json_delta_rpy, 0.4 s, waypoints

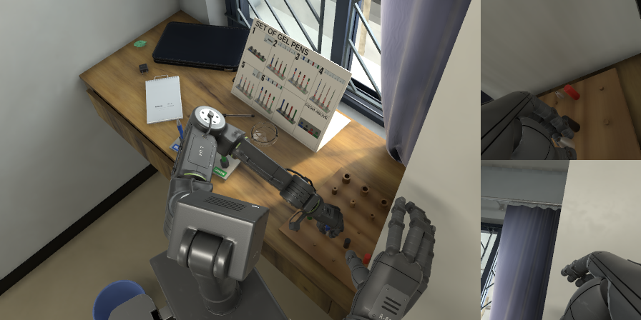R 236 -121 1640, 53 74 -42, 65 -3 76, 81, tips 13 -10 103, 18 89 104, 3 90 105, -11 90 102, -24 88 86. L 422 148 962, 0 0 -100, -73 68 0, 8, tips 12 -28 105, 20 -48 106, 5 -49 105, -8 -34 55, -18 -33 49. Base. Camera 5 -276 2165, 22 53 -82, 87 -49 -8

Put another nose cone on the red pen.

{"right": {"position": {"x": -0.1, "y": 0.2, "z": 0.2}, "rotation": {"roll": 0.0, "pitch": 0.0, "yaw": -0.1}, "thumb": {"thumb_x": -0.1, "thumb_y": 0.0, "thumb_z": 0.0}}, "left": {"position": {"x": -27.6, "y": 85.7, "z": 22.4}, "rotation": {"roll": -0.1, "pitch": 0.1, "yaw": 28.3}, "grip": 0.00, "thumb": {"thumb_x": 0.6, "thumb_y": -2.3, "thumb_z": -0.1}, "index": {"index_x": 0.2, "index_y": 1.6, "index_z": 0.0}, "middle": {"middle_x": -0.1, "middle_y": 1.0, "middle_z": -0.4}, "ring": {"ring_x": 0.0, "ring_y": -0.1, "ring_z": -0.1}, "little": {"little_x": 0.3, "little_y": 0.3, "little_z": 0.4}}, "base": {"forward": 0.1, "left": 0.0, "turn_left": 0.0}}
